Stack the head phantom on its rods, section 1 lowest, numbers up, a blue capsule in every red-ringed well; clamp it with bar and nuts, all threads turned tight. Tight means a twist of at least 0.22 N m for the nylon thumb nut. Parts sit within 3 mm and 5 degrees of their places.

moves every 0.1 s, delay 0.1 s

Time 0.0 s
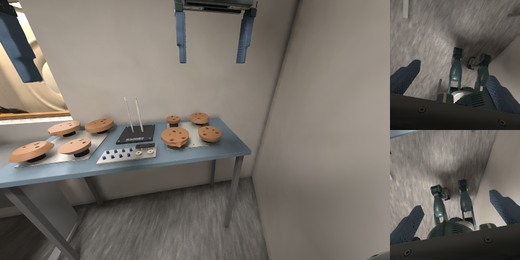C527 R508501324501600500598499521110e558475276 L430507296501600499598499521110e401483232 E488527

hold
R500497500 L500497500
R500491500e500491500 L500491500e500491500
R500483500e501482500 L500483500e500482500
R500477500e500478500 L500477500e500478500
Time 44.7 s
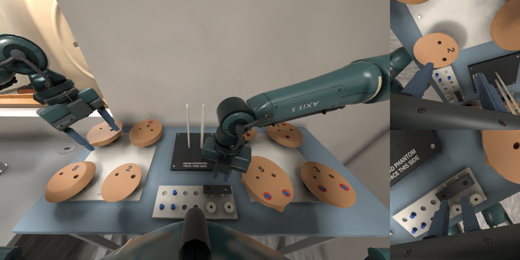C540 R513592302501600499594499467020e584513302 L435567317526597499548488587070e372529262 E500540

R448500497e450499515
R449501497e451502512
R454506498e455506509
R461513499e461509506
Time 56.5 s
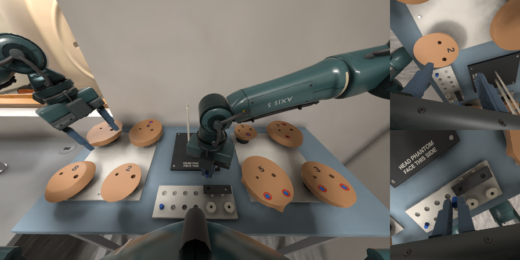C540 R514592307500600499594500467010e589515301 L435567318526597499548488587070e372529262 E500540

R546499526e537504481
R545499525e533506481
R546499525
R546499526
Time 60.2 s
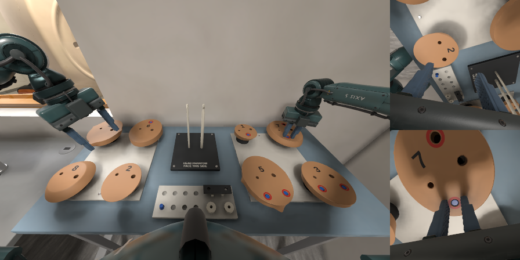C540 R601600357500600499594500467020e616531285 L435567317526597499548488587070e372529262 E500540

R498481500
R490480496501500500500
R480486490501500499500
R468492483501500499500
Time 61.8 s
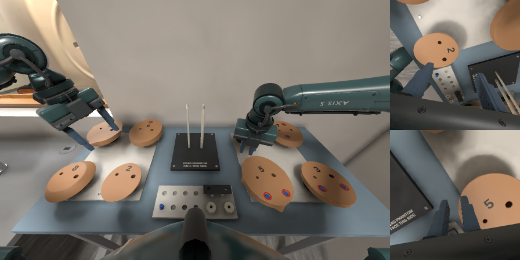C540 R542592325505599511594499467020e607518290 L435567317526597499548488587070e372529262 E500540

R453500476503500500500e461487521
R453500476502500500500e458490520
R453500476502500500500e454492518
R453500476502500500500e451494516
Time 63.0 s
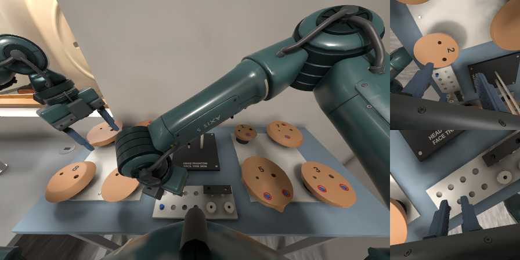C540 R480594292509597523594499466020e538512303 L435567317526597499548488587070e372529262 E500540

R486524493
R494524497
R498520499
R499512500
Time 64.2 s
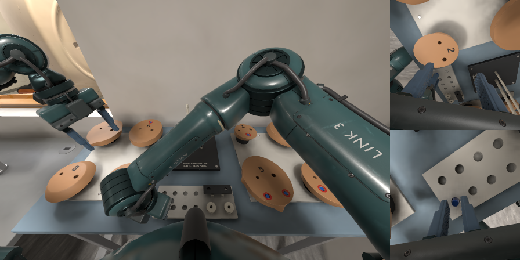C540 R474612288509597524594500467020e529521304 L435567317526597499548488587070e372529262 E500540

Re500505501
hold
R500500500500500500480
hold
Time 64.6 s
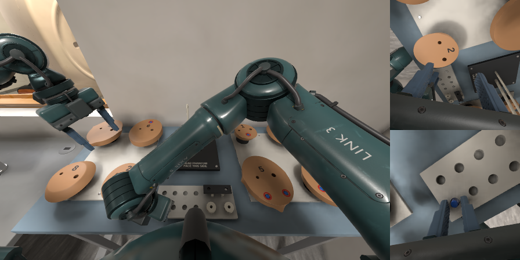C540 R474613288509597524594500466018e529525305 L435567317526597499548488587070e372529262 E500540

hold
hold
hold
hold
R500490500
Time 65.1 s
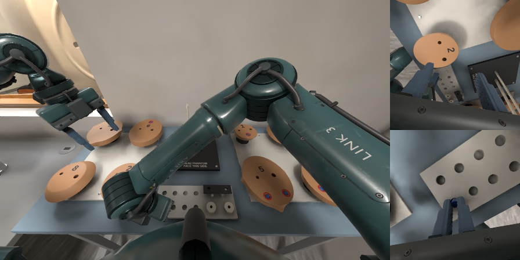C540 R474613288509597524594500466010e529525305 L435567317526597499548488587070e372529262 E500540

R501478501
R505466503
R510459507499500500500
R521463514
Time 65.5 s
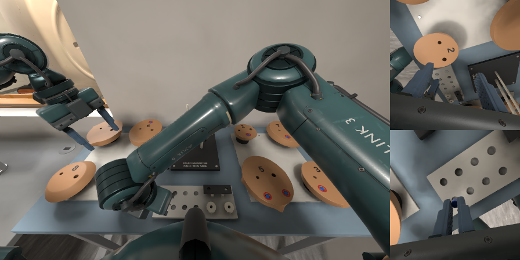C540 R476600290508597524594500467010e536517305 L435567318526597499548488587070e372529262 E500540

R532473521
R539485526
R543494529
R545499529
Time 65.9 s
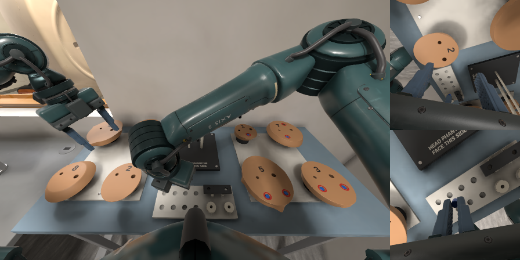C540 R490592299508597523594500467010e551513307 L435567317526597499548488587070e372529262 E500540

R545499529
R544499529
R544499529
R545500530e544500486
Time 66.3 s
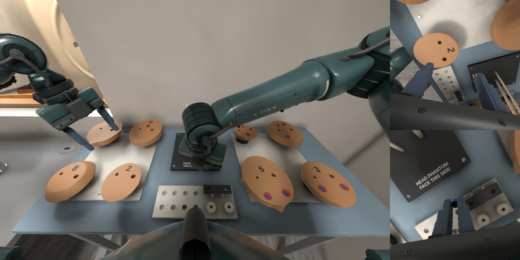C540 R509591312508597523594500467010e573514306 L435567317526597499548488587070e372529262 E500540

R544500529e541501484
R544499529
R545499529
R544499529
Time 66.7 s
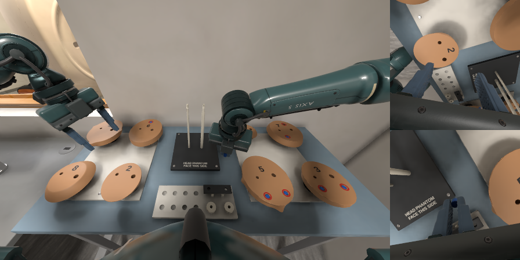C540 R529591326508597523594500467010e593515299 L435567317526597499548488587070e372529262 E500540

R544499529
R545500529
R545500529
R543499529e517504486
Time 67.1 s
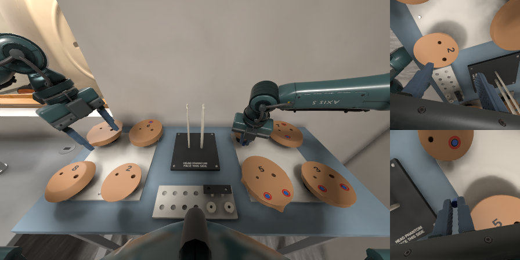C540 R550591341508597523594500467010e609521289 L435567317526597499548488587070e372529262 E500540

R544499529501500499500
R544499529
R545500528
R544499529
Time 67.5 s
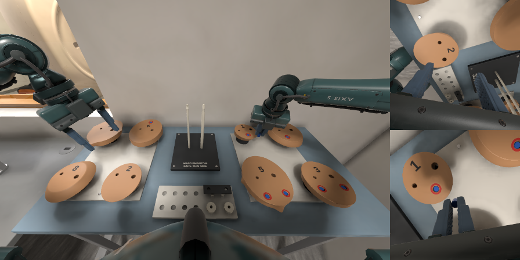C540 R570591354509597524594500467010e614524285 L435567317526597499548488587070e372529262 E500540

R543498529
R544499528
R544499528
R544499529
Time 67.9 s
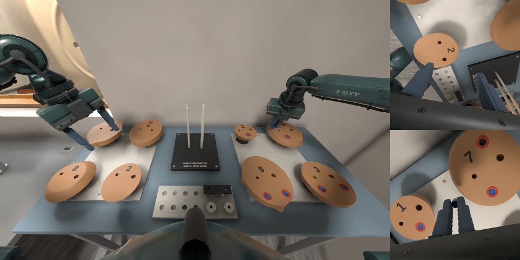C540 R589590367508597524594500467010e615527285 L435567317526597499548488587070e372529262 E500540

R543499529e491505511
R539501525e489504513
R532504521
R520510514
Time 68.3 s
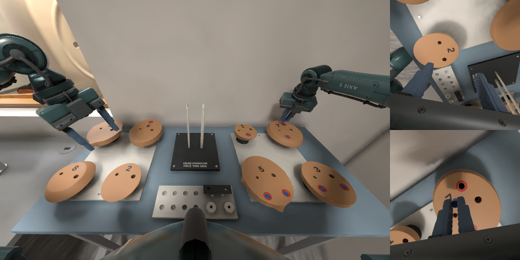C540 R604591377508597524594500467010e612528289 L435567317526597499548488587070e372529262 E500540

R510514507
R503509502
hold
R500500500
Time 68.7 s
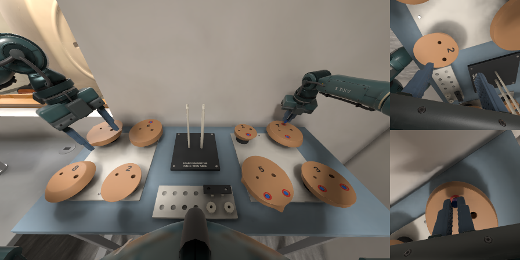C540 R609595380509597524594500467010e609532292 L435567318526597499548488587070e372529262 E500540

hold
hold
R499502500
R499504499
R499506499
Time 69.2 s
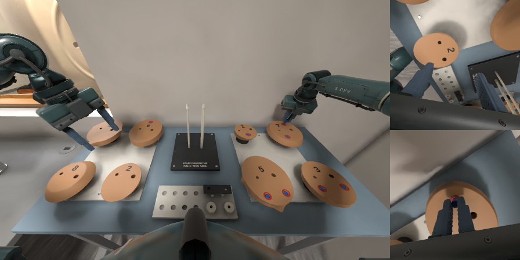C540 R609595380509597524594500467010e609532292 L435567317526597499548488587070e372529262 E500540

R500508500
R500509500
R500508500500500500510
hold
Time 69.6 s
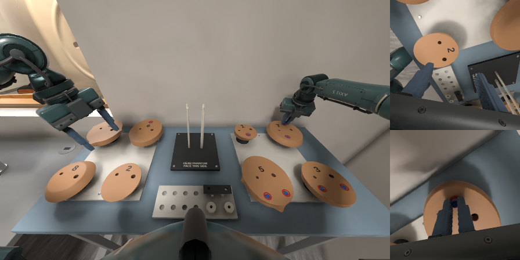C540 R608599380509597524594500467010e609534292 L435567317526597499548488587070e372529262 E500540

hold
R500500500
hold
hold
R500490500
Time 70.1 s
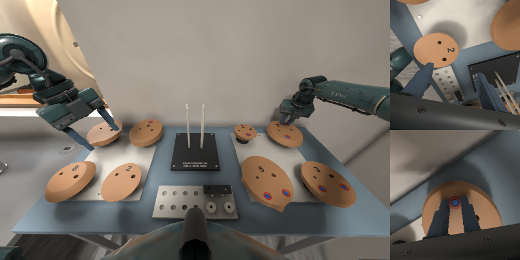C540 R608600380509597524594500467020e609534292 L435567317526597499548488587070e372529262 E500540

R500477500 L501499500
R495463498499502502500 L505493502500498500500
R488456495497504504540 L511485504500497500490
R479454492495507506500 L519476507499495501500
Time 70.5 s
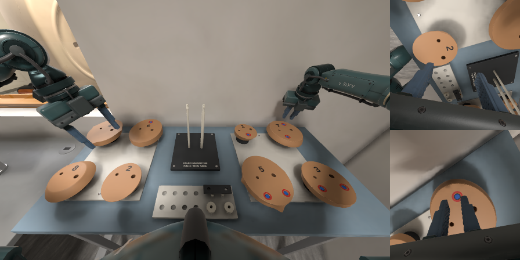C540 R607587379507597523594501465020e610530292 L436565318526597500546488588070e373528263 E500540

R472455489493510508500 L526468510499493502500e518475523
R468456487491512509500 L530463512499491502500e522471524
R468458487491512510500 L531465512498491501500e525473524
R468463488491512511500 L535471514498491501500
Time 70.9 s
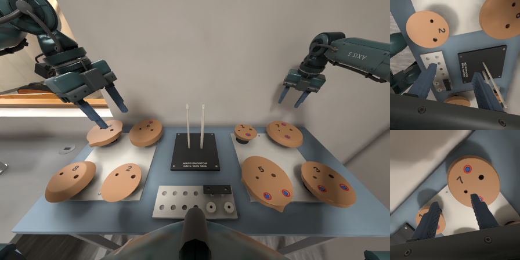C540 R595568374498599511586507450056e605522293 L448551323523597500536491593060e380518272 E500540

R469469489491513511500 L538477516499491501500
R471478491491513511500 L541486518499491501500
R474486493491513511500 L543494520499491501500
R475492495490513511500 L545500521499490501500e540486524
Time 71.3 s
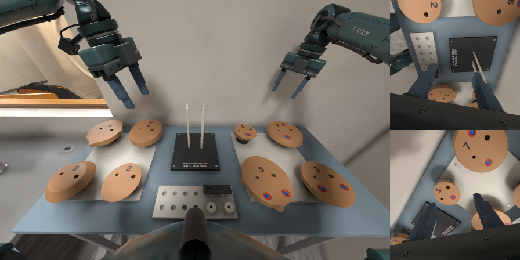C540 R581555369483599500573513433060e599517296 L465543330521598501523494597060e394509284 E500540

R476495496491512511500 L545504521499490501500e541488521
R477495495491512510500 L545504521499491501500
R477495495491513510500 L546505522499491501500
R477496496491513511500 L545505522499491502500
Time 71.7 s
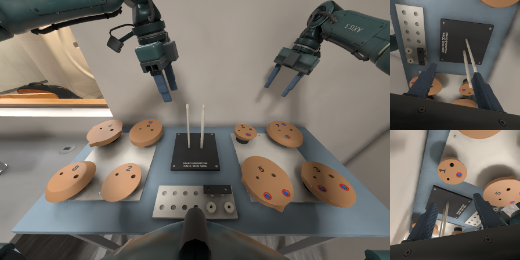C540 R570552367465593490554512417060e595518299 L488544341518598501507498600060e418503297 E500540

R476495496491513511500 L545504521499491501500
R476494496491513511500e502501499 L546504521499490501500
R477495496491513511500 L545504522499490501500
R478494496491513511500 L545504522499491501500
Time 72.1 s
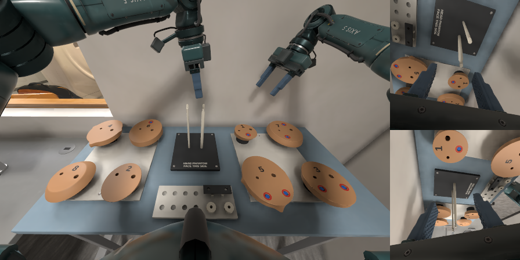C540 R560550365450586486537507407060e595519299 L506546349516599501494500600060e435504301 E500540

R479495497492512510500 L542504521499492501500
R484496498494509508500 L531503516500494501500
R488496498496506506500 L521502510500495501500
L510500505
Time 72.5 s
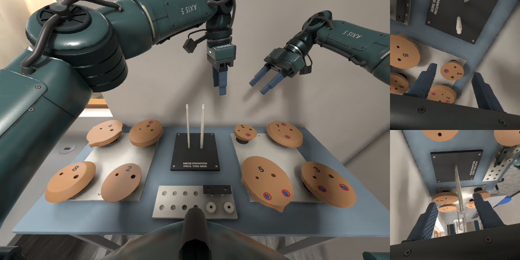C540 R552548364437576486521500402060e598521298 L522548356514599501483502599060e463510302 E500540

R498500500
L499500501
hold
hold
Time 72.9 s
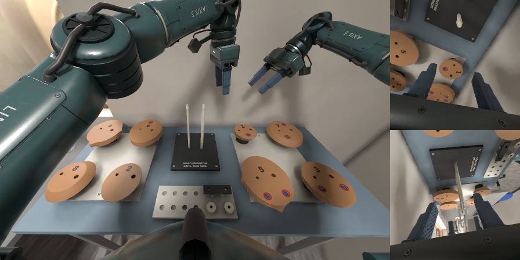C540 R551548364436575487520500402060e599522298 L523548357514599501482502598060e469512301 E500540

B501495500
B504487500
B506480499
B508474499
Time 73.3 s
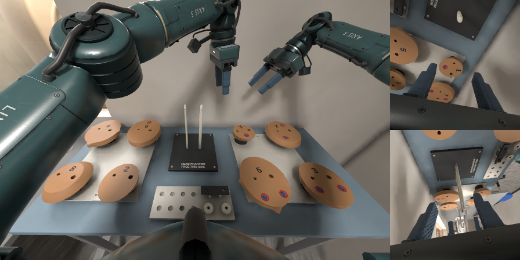C540 R551548364436576487520500402060e598522298 L523548357514599501482502598060e468512301 E500540

B509471499
B509471500
B508475500
B506480499
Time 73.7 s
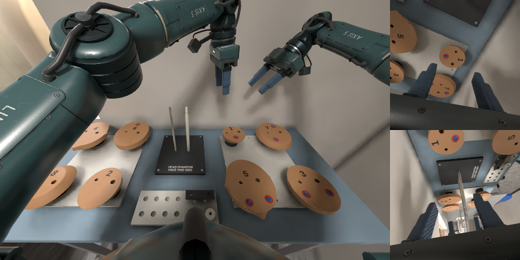C540 R551548364436575487520500402060e598521298 L523548357514599501482502598060e469511301 E500540

B504488499
hold
hold
hold
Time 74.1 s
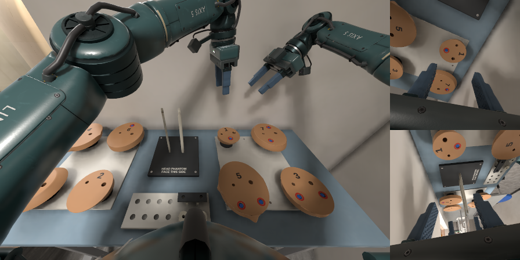C540 R551548364436575487520500402060e598522298 L523548357514599501482502598060e469511301 E500540

hold
hold
hold
R500510500 L500510500
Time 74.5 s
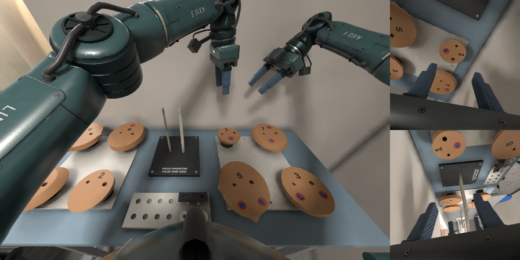C540 R551548364436575487520500402060e598522298 L523548357514599501482502598060e469511301 E500540

R500521500 L500521500
R500529500 L500529501
R500532500 L500533501
R500534500 L500534500
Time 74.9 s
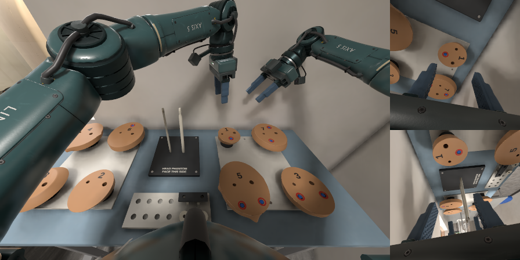C540 R551560363436575487520500402060e602527297 L523559357514599501482502598060e463515304 E500540

R500533500 L500533500
R500534500 L500534500
R500533500 L499533501
R500533500 L500533500
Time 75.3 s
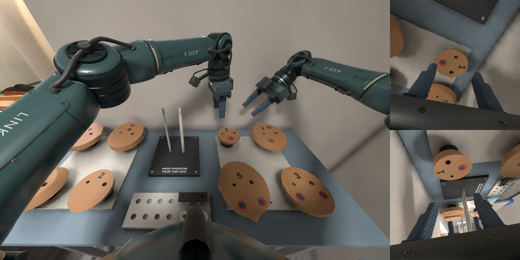C540 R551574363436575487520500402060e603534297 L523574357514599501482502598060e459521307 E500540

R500533500e500510502 L500533500
R500534500 L500534501
R500532500 L500533501
R500528500 L500528500
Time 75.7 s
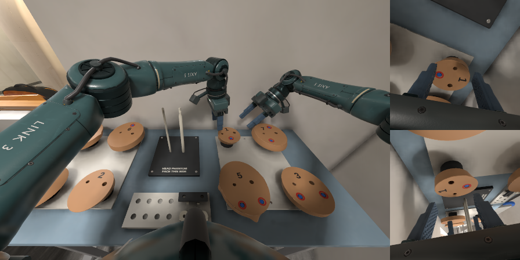C540 R551589363436575487520500402060e603539297 L523589357514599501482502598060e458527309 E500540

R500522500 L500522499
R500512500 L500512500
R500504501
L500500500
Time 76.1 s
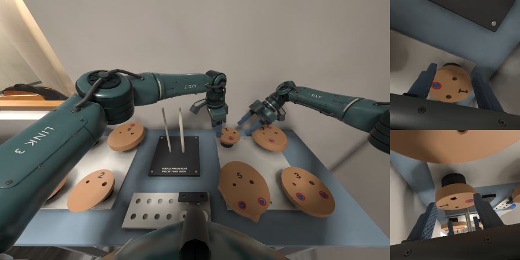C540 R551595363435575487520500402060e603542298 L523595357514599501482502598060e458530309 E500540

hold
R500501499 L500501500
R499507499499500500500 L501508500
R498515499 L502516500
R497520499 L504520500500501500500
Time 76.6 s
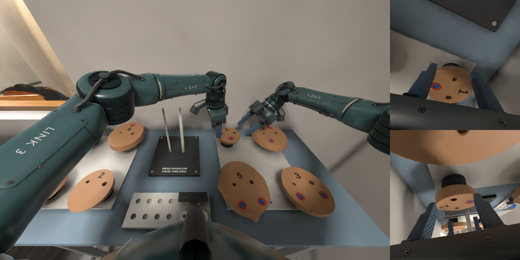C540 R551596363436575486520499402060e603543298 L523596357514599501482502598060e458531310 E500540

R497519498500501500500 L504518499
R494512498 L506512499500501499500
R493505498500500501500 L508505500
R492501498 L509501500500500499500
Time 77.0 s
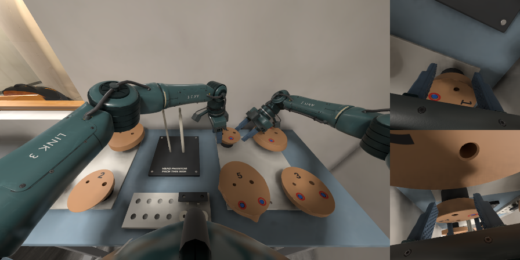C540 R549604363435575487519499402060e602546298 L525604357514599501483502598060e460536309 E500540

R492498498 L508498500500500499500
R492490498499499501500 L508490500
R491479498 L507480499
R490466495 L505467496501500497500
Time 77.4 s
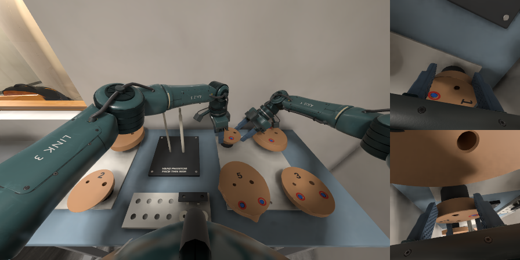C540 R548602362435575486519499402061e603544298 L527601357514599500483502599060e462534309 E500540

R488457489 L503458491501501496500e485472499
R484455480500500501500 L499456482501501494500e474467500
R481457471500501502500 L495458473501501493500
R478460466500502502500e521479478 L492461468501502492500
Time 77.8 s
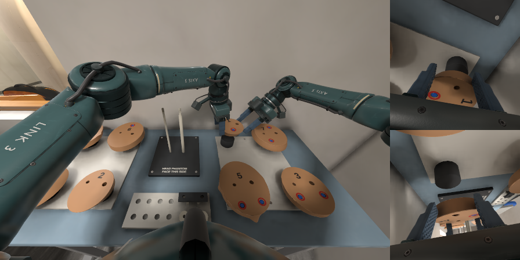C540 R547587358436576487518499402061e607538294 L525587353517599501484502599060e455525309 E500540

R478463464 L491464466500502491500
R478463462499501502500 L491464464500502491500
R478464462500502502500 L490464465501502491500
R476464463500502501500 L488464466501503491500
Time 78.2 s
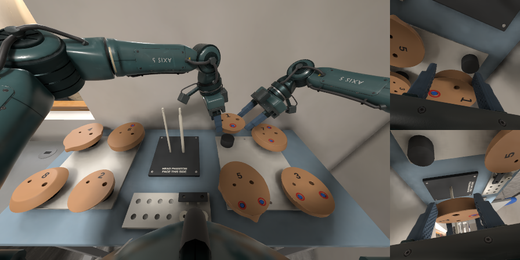C540 R541572344435576489515499401061e616530285 L519572340526597502486502599060e437514306 E500540

R473466465499501501500 L484466468501503490500
R465469469499502501500e498482496 L476470472500503489500
R457475475500502501500 L468475477500503488500
R451483484500501501500 L461484486501503487500
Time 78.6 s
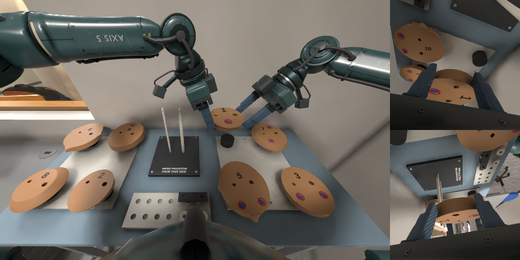C540 R531557329436576492510499401061e619524279 L509557327537593503489502599060e417509299 E500540

R448490492500501502500 L458491494501504487500e446518475
R446496498500501502500 L456497500500504488500
R446499501500501501500 L456500503500503489500
R447500503500501501500e464485525 L458501504501503489500
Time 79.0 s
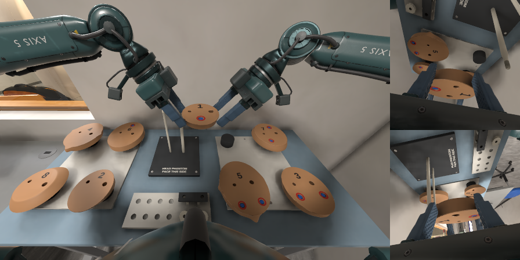C540 R511553325435576495507499400061e610517287 L489553324552585502493502600060e394516288 E500540

R452500503 L462501504501503490500
R462499502501500502500 L472501502500502492500
R473500501 L482500501500501494500
R484499500500500501500 L494499500
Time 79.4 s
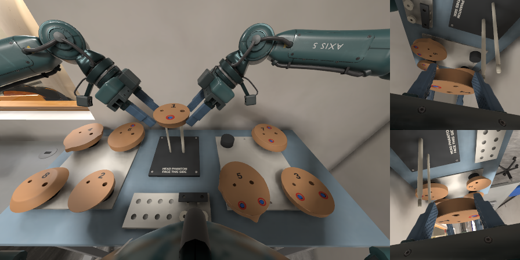C540 R493554326436577496505499400061e597512295 L471554326563578502495502600060e381527277 E500540

R492499499500500501500 L501499499
hold
hold
R496499509501499501500 L505499509501501499500
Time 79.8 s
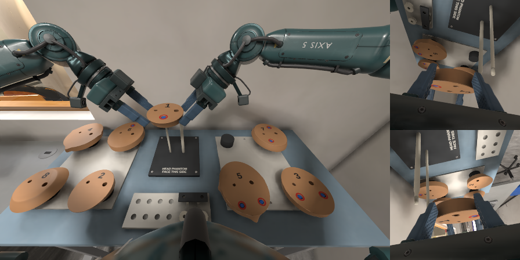C540 R490554327436577496504498400061e594512297 L468554326565576502495502600060e379528275 E500540

R496499521502499501500 L505499520
R495499532502499501500 L505500530502500498500
R495500537502498501500 L505500535503499498500
R495504531502498502500 L505504530
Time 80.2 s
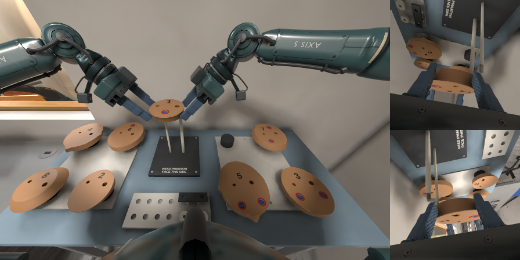C540 R490554337436577497505501400061e589515301 L468554337565576504494500600060e383528281 E500540

R496510520502499502500 L505509520e509499510
R496512509e495505504 L505512509e504501505
R495514502 L505513501501500499500
R495519499 L504519498
